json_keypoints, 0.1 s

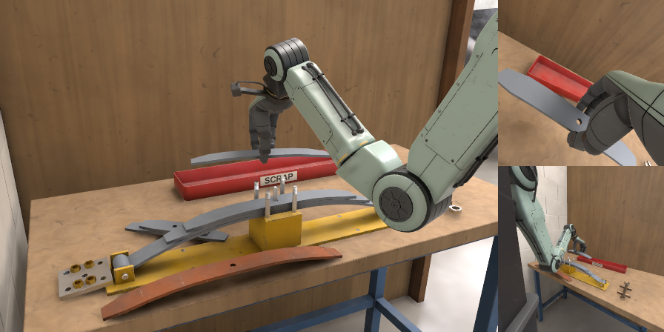R 625 -175 179, 2 -1 -100, 70 -71 2, 39, tips 20 27 148, 27 85 150, 5 85 150, -16 103 146. Base. Camera 85 653 516, 53 -77 -35, -82 -57 0
{"arm": {"points": [622.5, -173.7, 299.3, 604.1, -154.3, 178.7, 645.7, -196.1, 180.1], "thumb": [19.6, 26.7, 148.5], "index": [26.6, 84.7, 150.0], "middle": [4.5, 84.9, 150.0], "ring": [-16.4, 102.7, 145.8]}, "base": [0.0, 0.0, 0.000]}

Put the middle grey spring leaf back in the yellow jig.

{"arm": {"points": [616.3, -168.3, 312.2, 603.0, -154.5, 191.7, 634.6, -185.2, 192.8], "thumb": [21.7, 55.6, 140.3], "index": [26.4, 65.5, 144.9], "middle": [5.1, 75.0, 146.9], "ring": [-16.5, 103.2, 146.3]}, "base": [0.1, 0.0, 0.000]}
